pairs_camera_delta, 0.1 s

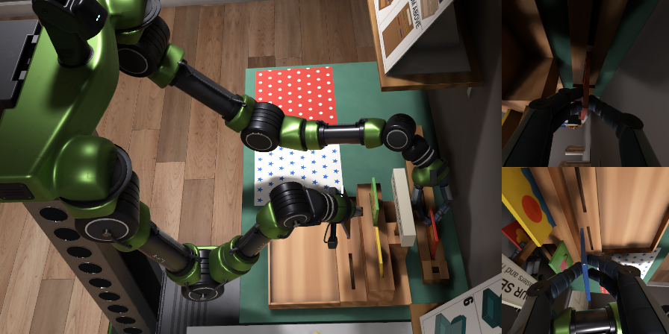R 216 111 1418, 30 17 94, -95 7 30, 1, tips 0 -10 145, 12 9 146, -12 9 146. L 450 127 1505, 10 97 24, 99 -7 -11, 1, tips 0 9 145, 12 -10 146, -12 -10 146. Base. Camera 1433, -9 -58 -81

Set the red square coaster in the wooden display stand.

R: position x=+0 y=+0 z=+0 grip=-1 thumb thumb_x=+0 thumb_y=+12 thumb_z=-5 index index_x=+0 index_y=-12 index_z=-5 middle middle_x=+0 middle_y=-14 middle_z=-7 | L: position x=-14 y=-38 z=+1 rotation rx=+1.0 ry=+2.9 rz=-2.9 grip=-1 thumb thumb_x=+0 thumb_y=-14 thumb_z=-7 index index_x=+0 index_y=+12 index_z=-5 middle middle_x=+0 middle_y=+12 middle_z=-5 | base forward=+0 left=+0 turn_left=+0.0
